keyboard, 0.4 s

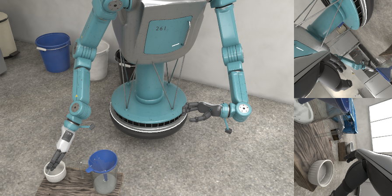R -365 872 777, -56 83 0, -4 -3 -100, 96, tips 15 -17 120, 21 111 121, 4 111 123. L 186 715 866, -85 3 -52, 52 4 -85, 34, tips 15 -22 125, 21 -71 125, 5 -72 125. Camera 1201, 1 59 81, 100 -2 0

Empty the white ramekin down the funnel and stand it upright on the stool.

R> d18 r55 w21
